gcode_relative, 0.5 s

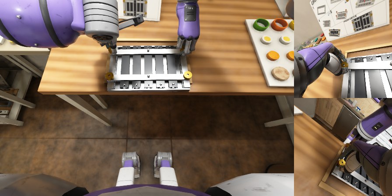R 479 -137 49, 0 0 -100, -100 -6 0, 20, tips 15 30 124, 24 64 125, 6 64 125, -10 41 63. L 474 127 49, 0 0 -100, -88 -48 0, 19, tips 15 -29 124, 24 -62 125, 6 -64 125, -10 -40 63. Base. Head 0 69. Camera 132 0 434, 36 0 -93, 0 -100 0

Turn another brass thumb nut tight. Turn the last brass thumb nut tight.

T1 G91 G1 X-0.9 Y-0.9 Z-0.9 A-0.2 B-0.1 C-40.8 S4.9
T1 M100 (thumb) 1.2 5.6 -1.4
T1 M100 (index) -0.8 -3.8 -1.4
T1 M100 (middle) -0.6 -3.2 -1.3
T1 M100 (ring) 0.0 1.0 -4.5
T2 G91 G1 X-1.3 Y-1.6 Z-0.4 A0.2 B0.1 C-41.0 S3.9
T2 M100 (thumb) -1.0 -3.3 -1.2
T2 M100 (index) -0.9 1.9 -1.5
T2 M100 (middle) 0.3 1.3 -1.2
T2 M100 (ring) 0.0 -1.4 -4.1
